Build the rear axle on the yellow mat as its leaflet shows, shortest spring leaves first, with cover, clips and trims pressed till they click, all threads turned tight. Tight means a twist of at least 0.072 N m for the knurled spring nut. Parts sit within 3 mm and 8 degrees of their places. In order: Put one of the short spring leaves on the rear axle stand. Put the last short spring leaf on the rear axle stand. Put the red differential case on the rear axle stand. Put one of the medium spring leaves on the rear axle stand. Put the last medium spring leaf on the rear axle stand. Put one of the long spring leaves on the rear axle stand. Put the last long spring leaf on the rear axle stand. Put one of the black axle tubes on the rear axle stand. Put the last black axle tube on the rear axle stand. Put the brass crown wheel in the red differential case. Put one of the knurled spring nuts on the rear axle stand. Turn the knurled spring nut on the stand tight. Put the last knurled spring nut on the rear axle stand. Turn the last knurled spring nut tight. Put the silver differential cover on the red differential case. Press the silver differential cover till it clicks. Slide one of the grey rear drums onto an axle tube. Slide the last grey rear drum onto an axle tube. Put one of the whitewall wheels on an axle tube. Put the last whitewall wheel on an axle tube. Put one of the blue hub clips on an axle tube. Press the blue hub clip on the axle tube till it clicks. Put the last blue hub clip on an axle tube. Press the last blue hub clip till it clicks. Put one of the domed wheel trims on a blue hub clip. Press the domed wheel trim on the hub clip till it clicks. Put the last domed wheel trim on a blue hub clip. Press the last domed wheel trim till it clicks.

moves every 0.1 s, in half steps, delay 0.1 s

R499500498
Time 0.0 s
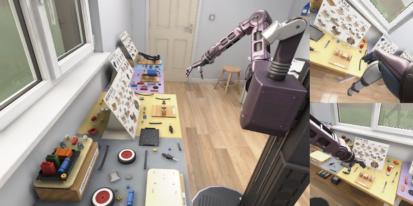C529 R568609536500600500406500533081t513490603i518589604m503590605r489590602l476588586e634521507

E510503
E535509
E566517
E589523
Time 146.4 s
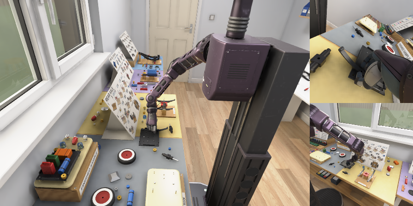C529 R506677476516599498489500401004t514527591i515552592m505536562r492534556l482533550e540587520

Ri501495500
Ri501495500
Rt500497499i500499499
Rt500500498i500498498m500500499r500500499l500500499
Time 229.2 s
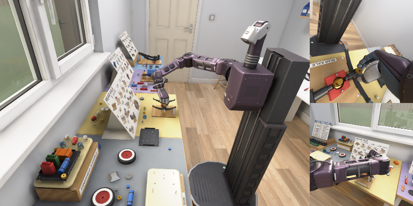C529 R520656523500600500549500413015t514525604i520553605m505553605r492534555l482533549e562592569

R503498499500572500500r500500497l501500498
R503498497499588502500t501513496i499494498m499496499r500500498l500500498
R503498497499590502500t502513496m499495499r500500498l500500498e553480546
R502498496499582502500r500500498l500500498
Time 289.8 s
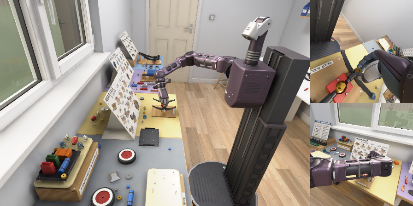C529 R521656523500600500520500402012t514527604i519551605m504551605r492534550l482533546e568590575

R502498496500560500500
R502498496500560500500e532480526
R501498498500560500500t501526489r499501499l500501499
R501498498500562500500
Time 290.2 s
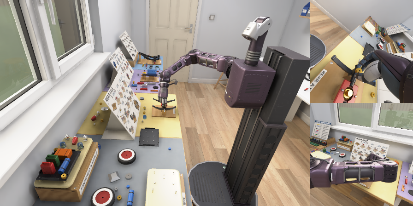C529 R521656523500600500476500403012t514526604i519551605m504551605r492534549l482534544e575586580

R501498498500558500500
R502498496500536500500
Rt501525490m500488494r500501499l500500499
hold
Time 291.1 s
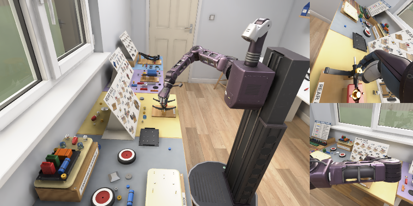C529 R521656523500600500446500416015t513524605i520552605m505552606r492535548l481535543e577583581

R501500498500478500500t500495499i500506500m500506499r500500502l500500501
R501500498500464500500r500499503l501499503
R501500498500450500500t500499500i500502501l500500503
R501500498500438500500m501500500l501499504
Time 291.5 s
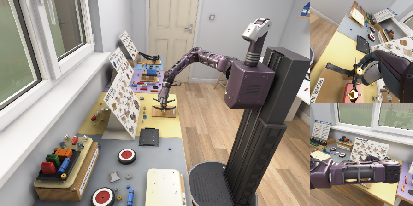C529 R521656523500600500467500405025t513520604i520558605m505558605r492534551l482534546e575587580

R501500498502422501500i500499500r500501503
R501500498502410501500t500506500i500494500m501495500r500500505l501499503e450516460
R501498498500406500500i500494500m500495500r500500504
R499498497500410500500t500505500i500494500m500495500
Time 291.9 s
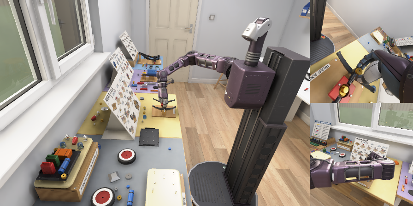C529 R521656523500600500529500404017t513524605i520553606m506554605r492534555l482533550e566591573

R501500498500444500500t499500500i500495500m500495500
R501500498502482501500t499502499i500498499m500499500
Rt500512497i499494498m499497499r500500499l500500499
Rt502521493i498490496m499493496r500500497l500500498
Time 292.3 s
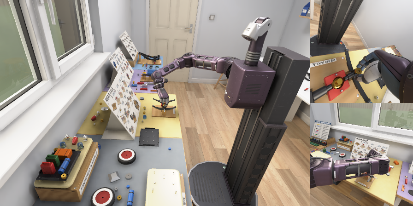C529 R521656522500600500551500414015t513524605i520552606m505552605r492534555l482533550e562592569

Rt503526490i498487495m499489495
Ri498486495l501500498
R503498499500504500500i498485494r500500498l501500498
R503498497500526500500t502518494i498489496m500493497r500500498e515492517
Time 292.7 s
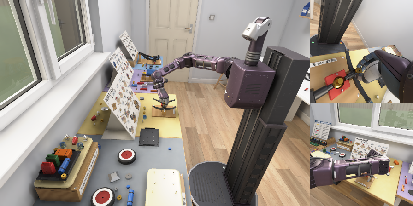C529 R520656523500600500550500413012t513526604i520551606m504550605r492534552l483533547e562592569

R502498496500548500500r500500498l500500498
R503498499500558500500m501494497r500500498l500500498
R503498499500560500500r500500498
R501498498500560500500t503519493i498489496m500493497r500500498l500500498e535486530
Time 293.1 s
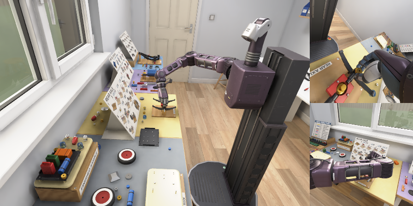C529 R520656523500600500513500401012t511526604i520551605m505551605r492533550l482533545e569590575

R501498498500560500500t505522492i498488496m499491496r500501498l500501498
R502498496499560502500t505519493i498489496m499492496
R502498496499560502500t505518494m500493497
R501498498500562500500r500501499l500501499
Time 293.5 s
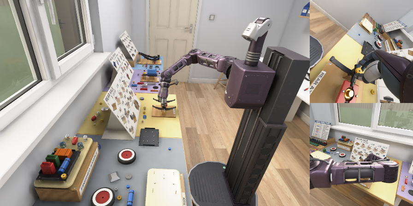C529 R520656523500600500469500405012t512526604i521550605m505551605r492534548l482534543e575587580

R503498499500558500500
R503498497500536500500
Rr499501500
Rt506521492i497489496m499491496
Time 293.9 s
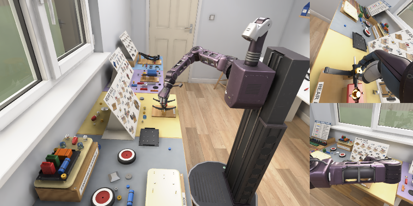C529 R520656523500600500445500417012t511526604i521550605m505551605r492535547l482535542e577584582

Rt507523491i497487495m499490496
Rt505519493i498490496m500492496
R501498498500502500500t502506498i500496499m501498499
Rt500499500i500501500m501501500
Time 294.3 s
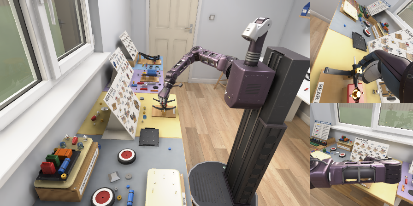C529 R520656523500600500444500417012t511526604i521550605m505551605r491536547l482535542e577584582

R502498496500500500500t500497500i500503500m500504500
R503500497500494500500t500495500i500505500m500505500
R503500499500478500500t501496500i499507500m500506500r501498502l500499503
R500500500500464500500i499505500m500503500r500498505
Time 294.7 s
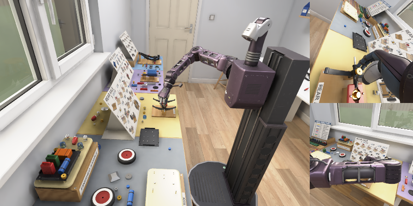C529 R521656523500600500450500413022t511521604i521555606m505556605r491535548l482535543e577585582

R501500498500450500500t501500500i499502500r500499505l500498505
R501500498500438500500r500500503l500499502
R501498498500424500500r500500502l500500501
R501498498500410500500t501506500i500494500m500495500r500500503l501500503e451516462
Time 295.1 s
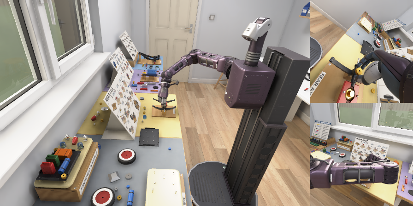C529 R521656523500600500492500400024t512521604i520558606m505558605r492534552l481533547e573590578

R499500497500404500500m500491500r500500503
R499500497500410500500i500494500m500496500
R501498498500444500500t500499500i500495500m500495500
Rt500509497i499495498m500497498r500500499
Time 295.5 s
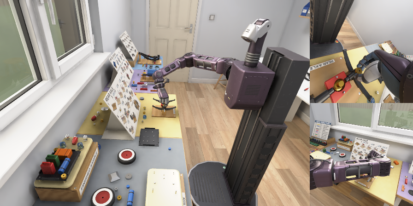C529 R520656522501600499548499412016t514524605i520552606m505552605r492534555l482533550e563592570

Rt500518494i498492497m499493497r500500497l500500498
Rt501519494
Rt501518494i499492497m500493497
Ri499491497r500500498l501500498
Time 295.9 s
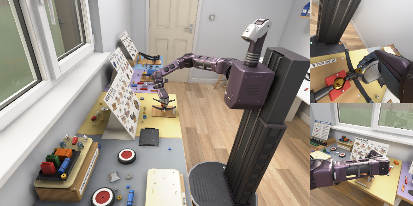C529 R520656523500600499549499413013t513526604i520551605m505551605r492534553l482533548e562592569

R502498496502504501500r500500498
R502498496502526501500r500500498l501500498e514490514
R503498499502548501500
R503498499500558500500r500500498l500500498
R501498498500560500500
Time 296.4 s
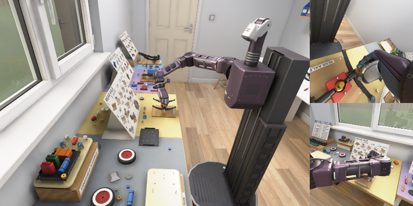C529 R521656523500600500528500404013t512526604i520551605m506552605r492534551l483533546e567591574

R501498498500562500500e535488530
R501498498499562502500t504517494i498492497m499491496r500501498l500501499
R501498498499560502500
R502498496500560500500
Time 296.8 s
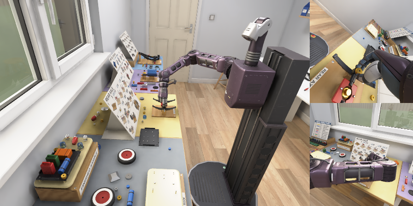C529 R521656523500600500483500401012t510526604i520551605m506552605r492534548l482534544e575588580

R501498498500560500500t506518494r499501499l500501499
R501498498500556500500t507519493
R501498498498536499500i498491497m499490496r500501499
Rt507520493r500501499
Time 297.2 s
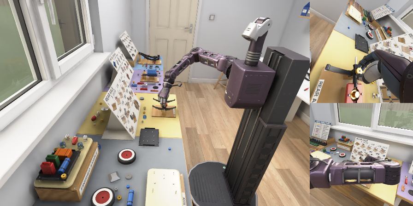C529 R521656523500600500446500416012t510526604i520550605m505552605r491535547l482535543e578585582

R501498498500504500500t508521492i498490496m499489495
Rt508523491i498489496
Rt508524490i498488495m500489494r500501500
R501498498500502500500m500489495
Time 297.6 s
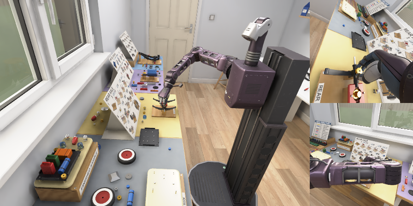C529 R521656523500600499443500418012t510527604i520550605m504551605r492536547l482535543e578585582

R502498496500514500500e497488497
R502498496502524501500
R502498496500518500500e502498501
R501498498500508500500
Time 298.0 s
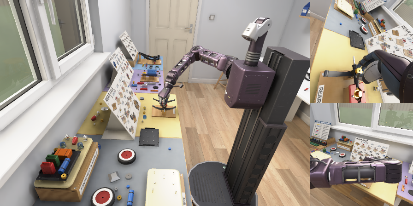C529 R521656523500600500435500424011t510527604i520550605m504551605r492536547l482535543e578583582

Rt509524490
hold
hold
hold
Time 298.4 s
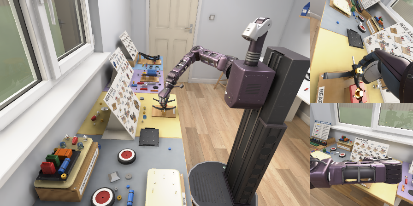C529 R521656523500600500433500425011t510527604i520550605m504551605r492536547l482535543e578583582

R502498496500514500500
R502498496500526500500
R502498496500520500500t510524490
hold
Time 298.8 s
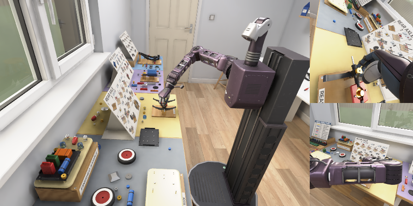C529 R521656523500600500426500433011t510527604i520550605m504551605r492536547l482535543e579584583

hold
hold
R502498496500514500500
R502498496500526500500
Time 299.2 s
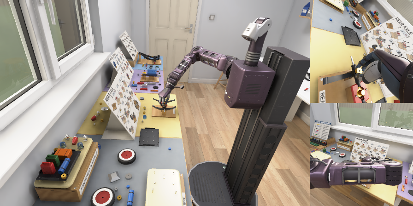C529 R521656523500600500424500435011t511527604i520550605m504550605r492536547l482535543e579585583

R502498496500520500500
hold
hold
Rt508519493i498491496m500492496
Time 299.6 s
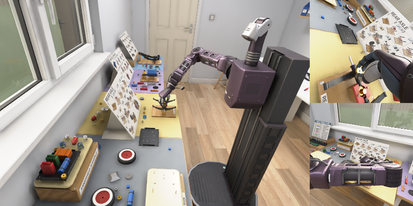C529 R521656523500600500418500443011t511526604i520550605m504551605r492536547l482535543e580586583

Rt503507498i499497499m500497499
Rt500499500i500501500m500501500
Rt500497500i500503500m500503500
Rt501496500i500505500m500505500
Rt502494500i500508500m501508500r500499503l500499501
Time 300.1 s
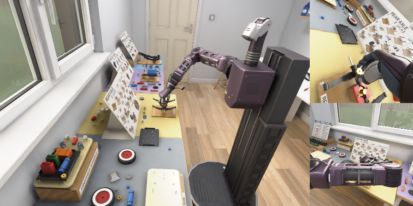C529 R521656522500600499418500443018t510523604i520553605m504554605r492536547l482535543e579586583

Rt503495500i500506500m501506500l500498505
Rt502498500m501503500r500498506l500499503
R500496500r500500503
R499474502r500501503l500500501
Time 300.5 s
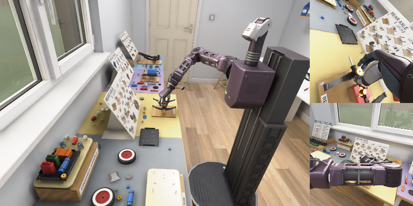C529 R521656522500600500418500443028t512519604i520559605m505559605r492535552l482534546e580586583

R498452504r500500502
R492448510
R487458516l500500501
R491476511r500500501l501500501
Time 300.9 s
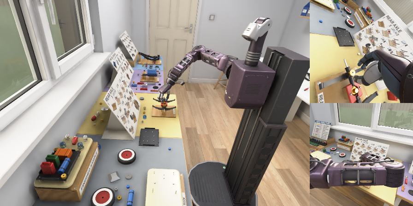C529 R519647525500600500418500443027t513519604i520559605m505559605r492535554l482533547e582582584

Rr500500501l501500501
Rl500500501
R501500498r500499501l500500501
R501500503500502500500t500498500i499502500m500502500l500500501
R507500520500506506500
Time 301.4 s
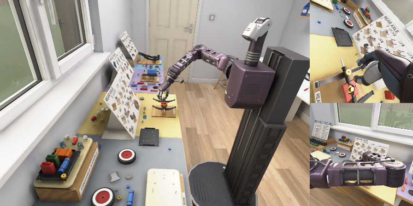C529 R518646526500600500417500444028t512519604i520559605m505559605r492534555l482533549e583581584

R512502544499512513500l500500501
R511502574497518514500
R507504594495522513500
R500504600494520508500
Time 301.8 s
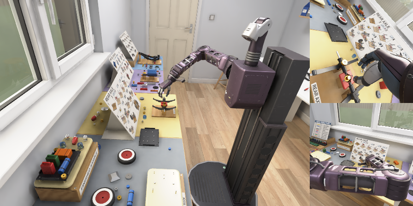C529 R520646540491600498412491454031t512517604i519561605m505561605r492534556l482533550e596585590

R494504593494516504500
R493502570495510502500
R493502549497506501500
R496500524
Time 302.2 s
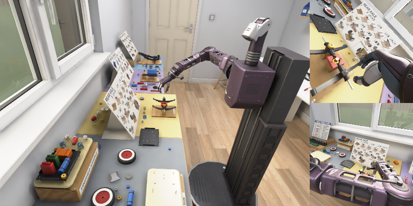C529 R519647556488599494408487462031t512517604i519561605m505561605r492534556l482533550e603586592

hold
hold
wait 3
R499500497
hold
